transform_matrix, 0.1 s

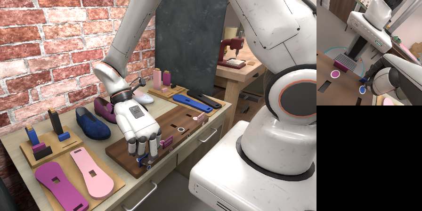R 375 144 54, -1 5 -100, -100 5 1, 0, tips 21 56 177, 34 75 178, 8 77 177, -15 61 79, -31 60 73. Base. Camera 28 453 495, 60 -64 -48, -73 -68 0
matrix: -0.053 -0.999 -0.012 0.375 -0.997 0.052 0.051 0.144 -0.050 0.015 -0.999 0.054; gripper: 0.000; thumb: 0.021 0.056 0.177; index: 0.034 0.075 0.178; middle: 0.008 0.077 0.177; ring: -0.015 0.061 0.079; little: -0.031 0.060 0.073
base: 0.000 0.000 0.000

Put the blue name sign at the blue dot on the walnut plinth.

matrix: -0.053 -0.999 -0.014 0.375 -0.997 0.052 0.049 0.143 -0.049 0.016 -0.999 0.051; thumb: 0.022 0.063 0.175; index: 0.033 0.071 0.177; middle: 0.008 0.074 0.176; ring: -0.015 0.062 0.079; little: -0.031 0.059 0.073
